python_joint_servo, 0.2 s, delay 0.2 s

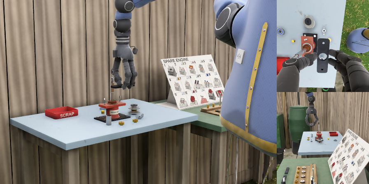R joints 26 123 -47 119 -61 18 -12, 359 -764 976, -1 1 -100, -43 90 2, 30, tips 0 -27 176, 15 25 178, -15 26 177. Torso joints 647. Base. Camera 773 1176 1322, -24 -95 -19, -97 24 1
arm.servo_j([0.451, 2.148, -0.821, 2.073, -1.072, 0.321, -0.215])
arm.gripper.move(0.030)
arm.move_thumb(0.000, -0.027, 0.176)
arm.move_index(0.015, 0.025, 0.178)
arm.move_middle(-0.015, 0.026, 0.177)
torso.move(0.647)
base.move(0.000, 0.000, 0.000)

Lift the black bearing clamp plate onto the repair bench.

arm.servo_j([0.457, 2.074, -0.951, 2.142, -0.975, 0.168, -0.163])
arm.gripper.move(0.015)
arm.move_thumb(0.000, -0.007, 0.169)
arm.move_index(0.015, 0.009, 0.173)
arm.move_middle(-0.015, 0.013, 0.173)
base.move(0.000, 0.000, -0.001)
